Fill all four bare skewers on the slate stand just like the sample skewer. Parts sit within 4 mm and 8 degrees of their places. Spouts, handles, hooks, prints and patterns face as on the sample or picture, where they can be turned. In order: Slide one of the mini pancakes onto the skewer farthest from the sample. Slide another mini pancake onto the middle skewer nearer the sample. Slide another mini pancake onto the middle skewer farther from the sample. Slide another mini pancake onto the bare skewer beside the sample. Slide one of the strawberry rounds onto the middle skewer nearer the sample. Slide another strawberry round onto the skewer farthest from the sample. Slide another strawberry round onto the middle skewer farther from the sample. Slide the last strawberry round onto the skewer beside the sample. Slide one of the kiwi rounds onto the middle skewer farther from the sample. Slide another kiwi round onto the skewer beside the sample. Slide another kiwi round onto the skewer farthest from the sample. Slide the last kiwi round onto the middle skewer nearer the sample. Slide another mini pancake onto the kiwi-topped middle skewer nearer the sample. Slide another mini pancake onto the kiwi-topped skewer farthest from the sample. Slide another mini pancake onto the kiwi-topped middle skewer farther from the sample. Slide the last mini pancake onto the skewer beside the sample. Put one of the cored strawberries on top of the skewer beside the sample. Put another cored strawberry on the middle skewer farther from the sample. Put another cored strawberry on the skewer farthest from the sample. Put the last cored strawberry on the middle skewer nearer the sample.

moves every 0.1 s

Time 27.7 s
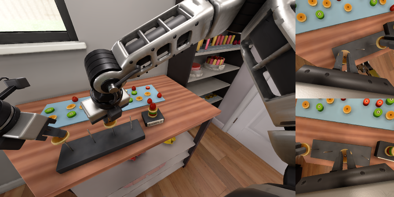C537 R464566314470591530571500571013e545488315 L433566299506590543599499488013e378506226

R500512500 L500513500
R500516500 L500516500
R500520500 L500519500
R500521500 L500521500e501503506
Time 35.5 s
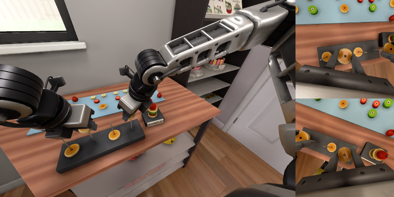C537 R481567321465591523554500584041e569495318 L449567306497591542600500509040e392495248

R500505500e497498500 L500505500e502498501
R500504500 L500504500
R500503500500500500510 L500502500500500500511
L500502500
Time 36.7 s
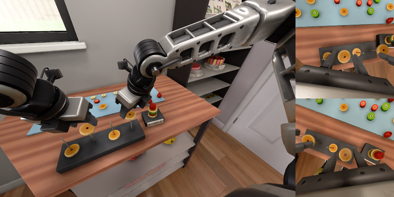C537 R480562321464591523554500584051e570494316 L449562307496591541600500509051e393492246

L500498501
hold
hold
R500500500500500500462 L500500500500500500462
L500500500
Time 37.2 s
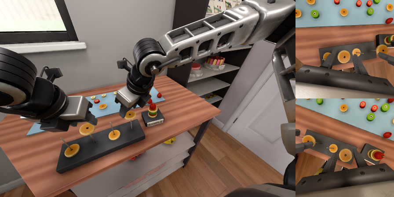C537 R480562322464591523554500584038e569493316 L449562307496591541600500509041e393492246

hold
hold
R500502500 L500502500
R500506500 L500506500
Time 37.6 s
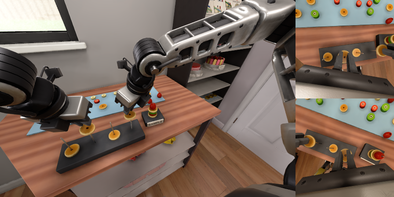C537 R480562322464591523554500584013e569493316 L449562307496591542600500509013e393492246

R500509499 L500509500
R500509500 L500510500
R500510500 L500511500
R500513500 L500513500
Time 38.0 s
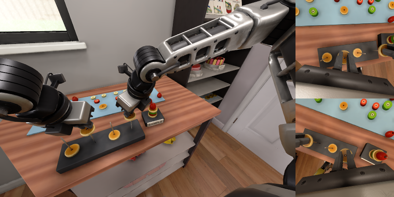C537 R480566322464591523554500584013e568495318 L449566307496591542600500509013e392494248

R500517500 L500516500
R500519500 L500519500e501505507
R500521500e493504504 L500521500e502506508
R500521500 L500521500e501508509
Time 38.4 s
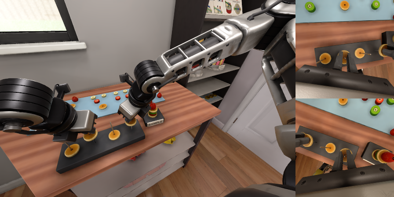C537 R480574321464591523554500584013e566497319 L449574307496591542600500509013e393496251

R500521501 L500521500e500509509
R500521501 L500521500e500510509
R500519500 L500519500e500509508
R500515500 L500515500
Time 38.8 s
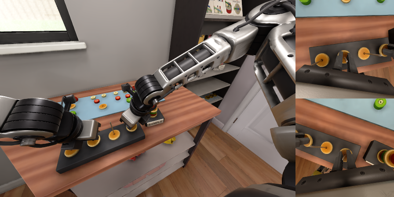C537 R480582321464591523554500584013e563501322 L449582307496591541600500509013e393500255

R500510500 L500509501
L500504500
hold
hold
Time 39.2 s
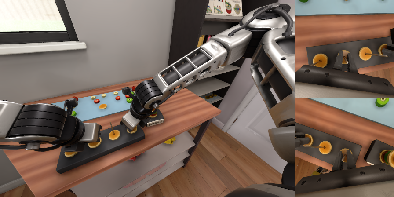C537 R480584321464590523554500584013e563502322 L449585307496591542600500509013e393502256

R500491500500500499525 L499491501500500500524
R500479501500501499500 L498480504
R498466509500507500500 L494471515500501500500
R496464519500512500500 L490470527500503500500
